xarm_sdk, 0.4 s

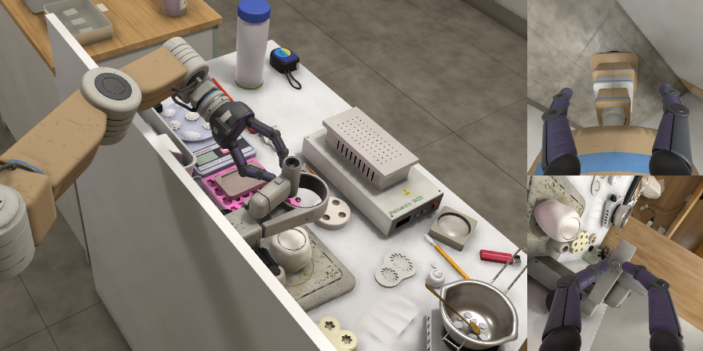R 425 -576 212, -51 -81 -30, 23 -46 86, 19, tips 0 -18 146, 0 18 147. L 283 -22 261, 0 0 -100, 0 -100 0, 126, tips 0 75 146, 0 -74 147. Camera -404 -643 1010, 71 7 -70, 17 -98 7
right.set_servo_cartesian([424.9, -575.8, 212.5, 109.4, 24.8, -23.9])
right.set_gripper_position(130)
right.move_thumb(0.0, -18.2, 145.8)
right.move_index(0.0, 17.8, 146.8)
left.set_servo_cartesian([283.0, -21.5, 261.0, -179.9, 0.2, 0.0])
left.set_gripper_position(850)
left.move_thumb(0.0, 74.6, 146.0)
left.move_index(0.0, -74.0, 146.6)

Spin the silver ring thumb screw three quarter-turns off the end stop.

right.set_servo_cartesian([424.0, -577.0, 212.2, 112.5, 42.2, -17.3])
right.set_gripper_position(133)
right.move_thumb(0.0, -18.4, 146.2)
right.move_index(0.0, 18.1, 147.0)
left.set_servo_cartesian([283.0, -21.7, 261.0, -179.9, 0.1, 0.0])
